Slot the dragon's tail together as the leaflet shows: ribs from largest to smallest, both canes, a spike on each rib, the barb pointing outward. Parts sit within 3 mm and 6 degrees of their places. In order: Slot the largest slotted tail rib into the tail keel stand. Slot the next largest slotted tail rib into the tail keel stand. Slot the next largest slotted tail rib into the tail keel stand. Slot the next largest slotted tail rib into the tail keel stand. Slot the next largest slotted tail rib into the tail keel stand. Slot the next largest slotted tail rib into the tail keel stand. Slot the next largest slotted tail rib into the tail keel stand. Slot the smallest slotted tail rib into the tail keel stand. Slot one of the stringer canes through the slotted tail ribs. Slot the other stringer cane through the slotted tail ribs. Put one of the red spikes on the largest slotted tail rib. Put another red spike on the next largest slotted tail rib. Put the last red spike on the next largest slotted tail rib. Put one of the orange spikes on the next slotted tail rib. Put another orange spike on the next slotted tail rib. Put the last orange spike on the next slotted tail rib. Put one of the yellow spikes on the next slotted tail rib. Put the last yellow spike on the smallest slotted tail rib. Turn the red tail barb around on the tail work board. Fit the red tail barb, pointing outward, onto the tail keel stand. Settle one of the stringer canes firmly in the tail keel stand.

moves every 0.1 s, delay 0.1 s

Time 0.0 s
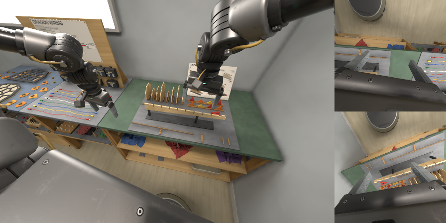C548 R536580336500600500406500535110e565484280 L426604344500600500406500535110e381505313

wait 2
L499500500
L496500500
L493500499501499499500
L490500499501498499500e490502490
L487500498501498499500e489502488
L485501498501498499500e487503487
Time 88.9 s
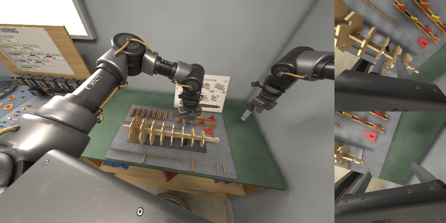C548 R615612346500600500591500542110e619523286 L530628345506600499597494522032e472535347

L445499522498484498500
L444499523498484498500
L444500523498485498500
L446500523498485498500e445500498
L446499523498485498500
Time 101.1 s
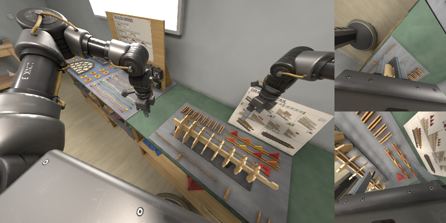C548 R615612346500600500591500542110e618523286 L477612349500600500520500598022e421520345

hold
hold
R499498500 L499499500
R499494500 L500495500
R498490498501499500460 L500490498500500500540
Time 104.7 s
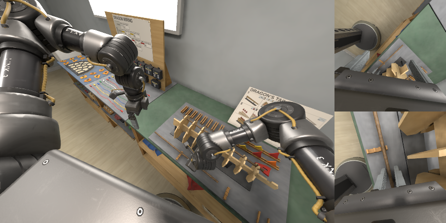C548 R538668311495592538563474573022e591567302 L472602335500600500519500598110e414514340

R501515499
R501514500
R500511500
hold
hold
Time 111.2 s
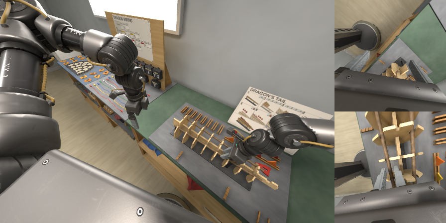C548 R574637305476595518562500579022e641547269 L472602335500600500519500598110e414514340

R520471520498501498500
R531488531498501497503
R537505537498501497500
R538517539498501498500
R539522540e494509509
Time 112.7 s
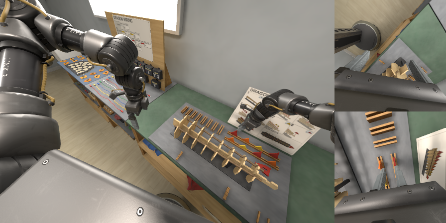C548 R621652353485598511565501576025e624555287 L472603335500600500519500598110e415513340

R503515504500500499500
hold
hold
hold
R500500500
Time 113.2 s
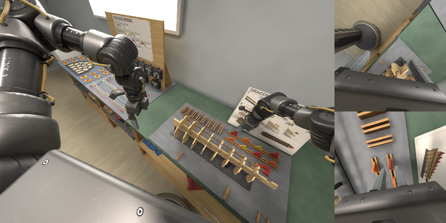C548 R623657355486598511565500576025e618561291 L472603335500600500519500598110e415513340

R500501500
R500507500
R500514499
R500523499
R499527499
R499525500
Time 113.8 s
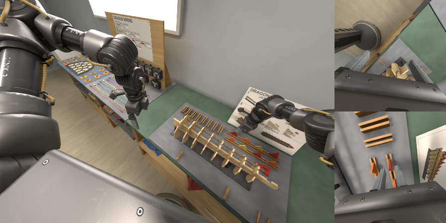C548 R623662355486598511565500576025e616565291 L472603335500600500519500598110e415513340

R500518500
R500509500
hold
R500500500
R500500500500500499475
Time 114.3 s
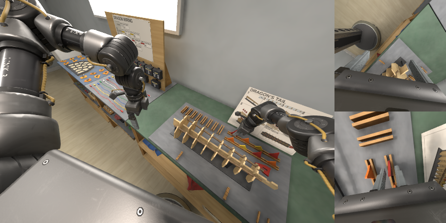C548 R623670354486598511565500576025e612572292 L472603335500600500519500598110e415513340

hold
hold
hold
hold
hold
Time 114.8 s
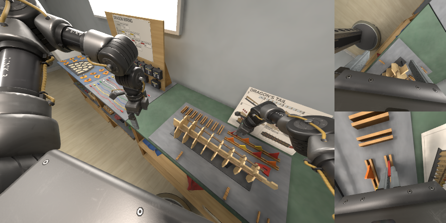C548 R623670354487599511565500576005e612572292 L472603335500600500519500598110e415513340

R500499499
R500493500
R500485500
R500469500
R499456499
R493447500
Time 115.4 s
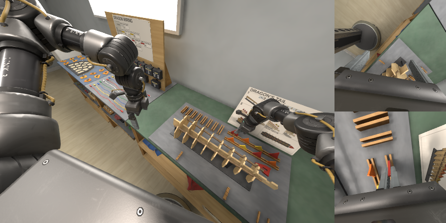C548 R623665354487599511565500576005e615566291 L472603335500600500519500598110e414513340

R483446499
R468452499
R457460499
R449467500
R446472500
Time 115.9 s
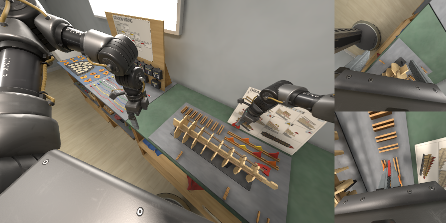C548 R612641354487599512565499576005e622547289 L472603335500600500519500598110e414513340

R444475500
R443476500
R443476500
R443477500
R443477499
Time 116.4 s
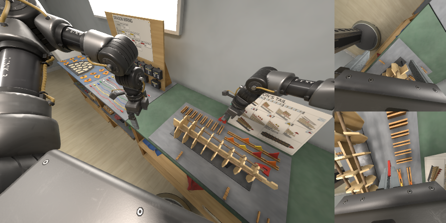C548 R585628355487599512565499576005e615538292 L472603335500600500519500598110e414513340

R443477500
R444476500
R444477500
R444476500
R444477500
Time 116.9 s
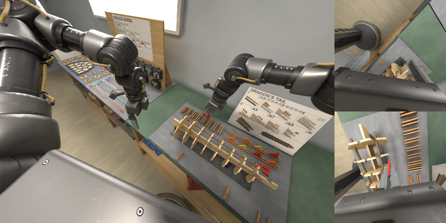C548 R557616355487599511565500576005e600532299 L472603335500600500519500598110e415513340

R443476499500500501500
R446479499
R459491500
R473505500
R488514500
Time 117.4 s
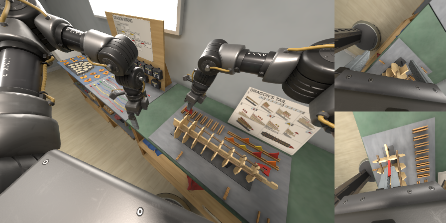C548 R531607355487598511565500576005e582527303 L472603335500600500519500598110e415513340

R497515500
R501510500
hold
hold
hold
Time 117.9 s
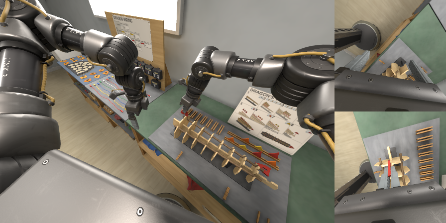C548 R528612355486598511565500576005e579530304 L472603335500600500519500598110e414513340

hold
R500505500
R500510500
R500517500500500499500
R500520501
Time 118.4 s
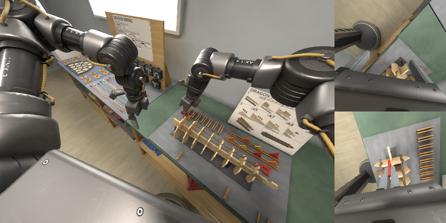C548 R528614355487598511565500576005e579531304 L472603335500600500519500598110e415513340

R499520500
R500516500
R501513499
R501511500
R500511500
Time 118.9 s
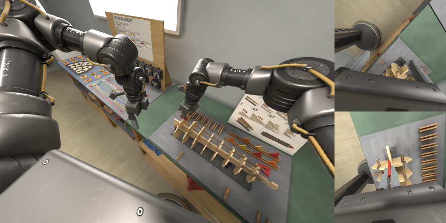C548 R528622355487599511565500576005e578537305 L472603335500600500519500598110e415513340

R499511500
R500511500
R500510500
hold
R500503499
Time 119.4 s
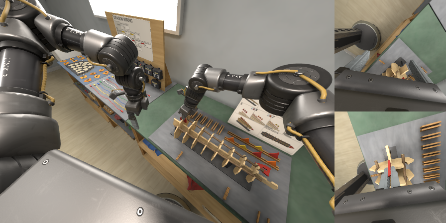C548 R528627355487599511565500576005e578541306 L472603335500600500519500598110e415513340

hold
hold
hold
R501503500500500500519
hold
hold
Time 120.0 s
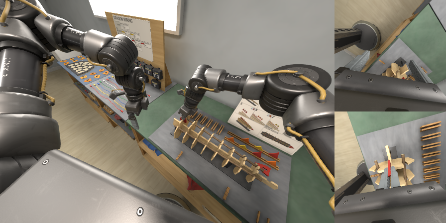C548 R528628355487598512565499576005e578541306 L472603335500600500519500598110e415513340

hold
hold
hold
R500496499
R500490500
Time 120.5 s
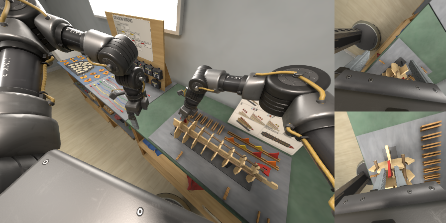C548 R528628355487599512565499576024e578541306 L472603335500600500519500598110e415513340

R500477500
R500462500499500500500
R510458497499500499500
R527469491
R544486487498500498500
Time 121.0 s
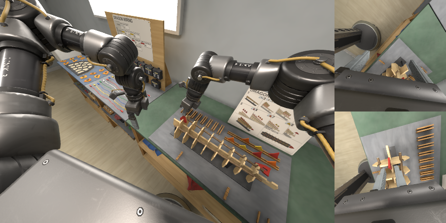C548 R530614354488599511565499576024e580533305 L472603335500600500519500598110e415513340

R554503486
R558514485498500499500
R558518484498500499500
R556517484e543505483
R555517484499500498500
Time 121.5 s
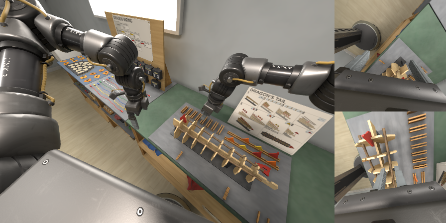C548 R556617347490599509565500576024e600531298 L472603335500600500519500598110e414513340

R556517484499500498500
R557518484498500498500
R558518484
R557518484499500499500
R557518484499500498500
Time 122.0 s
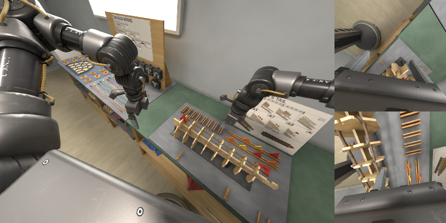C548 R584626339493600507565500576024e620535288 L472602335500600500519500598110e414513340

R556517484
R557517484498500498500
R556517485
R557518485499500498500
R557518485499500498500e518507481
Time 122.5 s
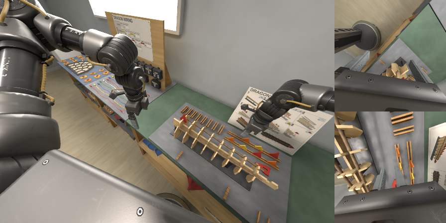C548 R612634331495600504565500576024e634539277 L472602335500600500519500598110e414513340

R557518484e515506483
R557517484499500499500
R556517484499500498500
R557517484
R556517485499501498500e509517489
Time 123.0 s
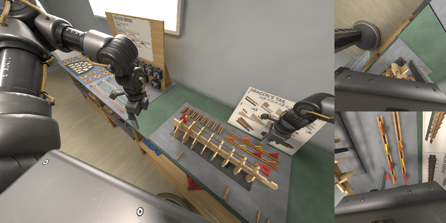C548 R640643324497600502565500576024e642544268 L472603335500600500519500598110e415513340

R556517484e506520492
R554519485499500498500e503521496 Le500502501
R547521487499500498500e499523500
R534523490e497525503
R517518496
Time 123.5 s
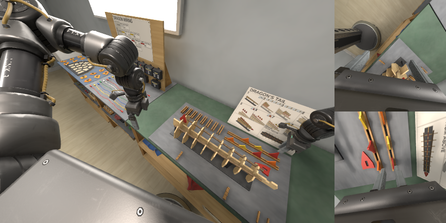C548 R666653316499600500565500576024e644553265 L472603335500600500519500598110e414514341

R504514499500500499500
R500508500
hold
hold
hold
R500506500
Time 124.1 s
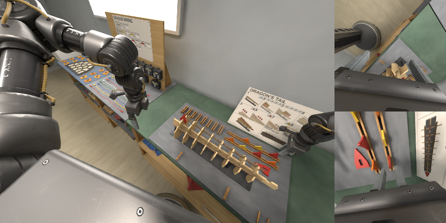C548 R668658316500600500565500576024e643559267 L472603335500600500519500598110e414514340

R500514500
R499524499
R500528500
R500525500
R500517500
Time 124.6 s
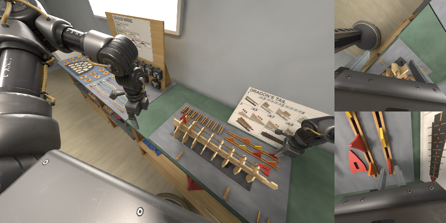C548 R668667315500600500565500576024e640565268 L472603335500600500519500598110e414514340

R500508500
R500503499
hold
R500500500500500500476
hold
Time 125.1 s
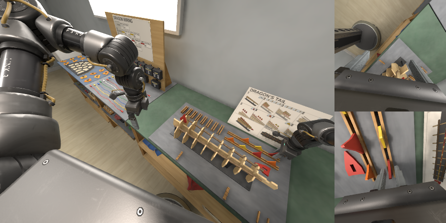C548 R668671315500600500565500576024e639569270 L472603335500600500519500598110e414514340

hold
hold
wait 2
R500499500
R500493500
R500484500
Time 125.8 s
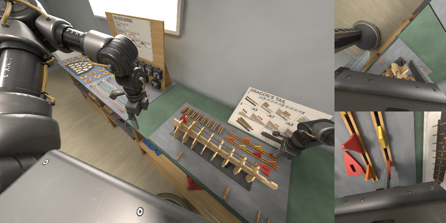C548 R668671316500600500565500576005e638569270 L472603335500600500519500598110e414514340

R500469500
R498457500
R491449501
R482448503
R468455506
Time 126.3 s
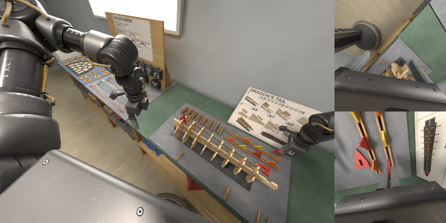C548 R667655316500600501565499576005e644556265 L472603335500600500519500598110e414514340

R456463510
R448473512
R444479513
R442482513
R443483512
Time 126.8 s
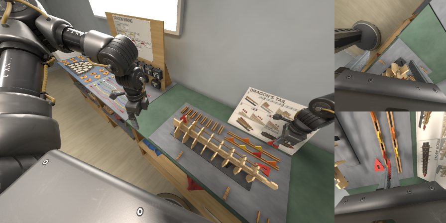C548 R647638321500600501565499576005e645544264 L472603335500600500519500598110e414514340

R443483512
R442483513e480485523
R442483513e476480525
R443483513
R443483513
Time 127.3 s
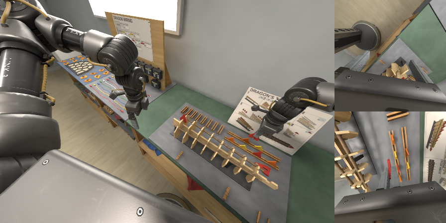C548 R618629327500600500565499576005e637537273 L472602335500600500519500598110e414514340

R442483513e469483526
R443484512e466482526
R443483512e464483525
R443484512
R444483513e460485522
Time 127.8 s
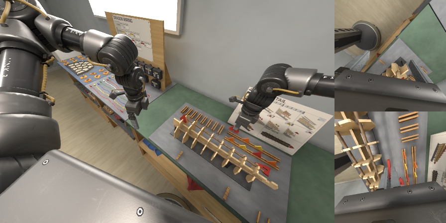C548 R590621333500600500565500576005e622529286 L472602335500600500519500598110e414514340

R444483513e455481521
R443483513
R443483512
R443483512
R444483513
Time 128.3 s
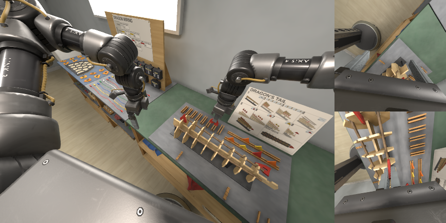C548 R563612340500600500565500576005e601522296 L472602335500600500519500598110e414513340

R446485512e447486510
R459497509e458492507
R474508505e473502506
R489516502
R498515501
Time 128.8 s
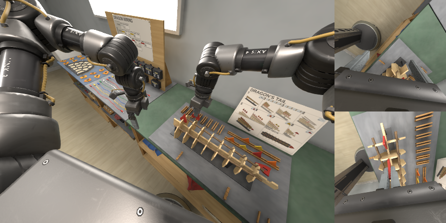C548 R540609345501600500565500576005e580520301 L472602335500600500519500598110e415514340

R501510500
hold
hold
hold
hold
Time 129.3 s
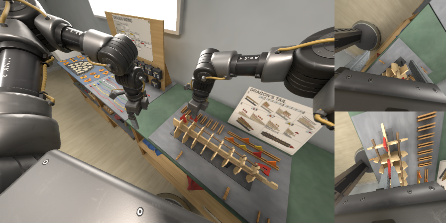C548 R539613345500600500565500576005e579522302 L472602335500600500519500598110e414514340

R501505500
R502511500
R501517500
R500520500
R499520500
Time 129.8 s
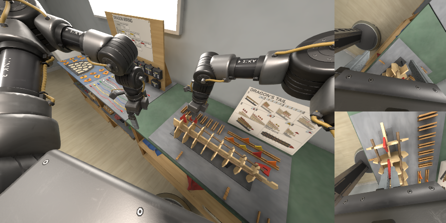C548 R539616345500600500565500576005e579525303 L472602335500600500519500598110e414514340

R500517500
R500513500
R500511500
R500510499
R500511499
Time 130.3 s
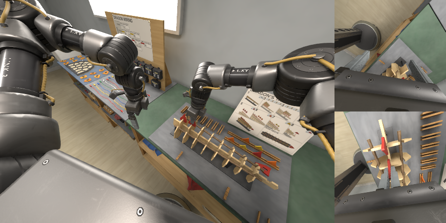C548 R539624345500600500565500576005e578530304 L472602335500600500519500598110e414514340

R500511500
R500510500
R501506500
hold
hold
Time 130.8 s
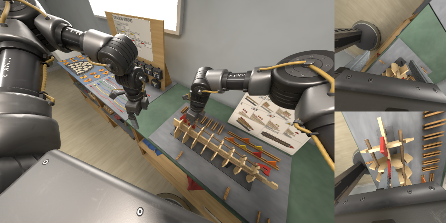C548 R539629345500600500565500576005e578533305 L472602335500600500519500598110e414514340

R500503500
hold
R500503500500500500519
hold
hold
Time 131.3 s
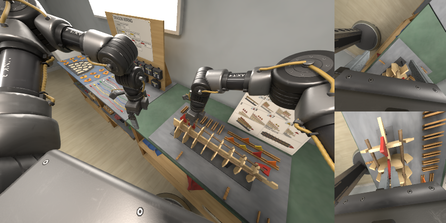C548 R539629346500600501565499576005e578533305 L472602335500600500519500598110e414514340

hold
hold
hold
R500497499
R500491499
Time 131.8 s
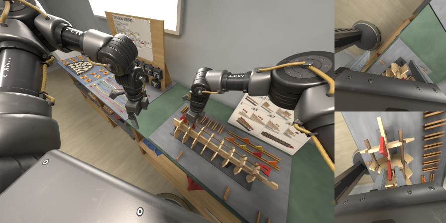C548 R539629345500600500565500576024e578534305 L472602335500600500519500598110e414514340

R500479500
R501466500
R508461498
R520466494
R534482490
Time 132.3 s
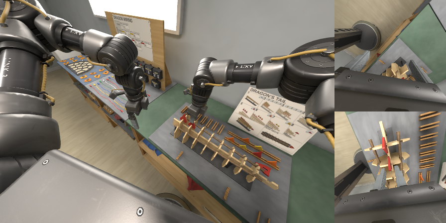C548 R540618345500600501565499576024e580526303 L472602335500600500519500598110e414514340

R545501488
R551515487
R552521487
R552521486e541508486
R551521486e538508485
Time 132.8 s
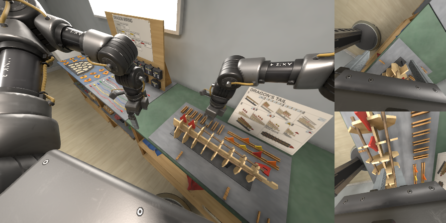C548 R561618339500600501565499576024e599524297 L472602335500600500519500598110e414514340

R551520486
R550520486
R551520486
R551521486
R552521487
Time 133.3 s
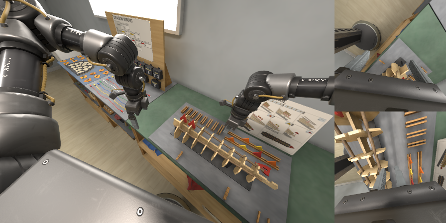C548 R586628333500600500565500576024e618529289 L472602335500600500519500598110e414514340

R551520487
R551520486e529517478
R550520486e527518478
R551521486e525519478
R552521486e524523477
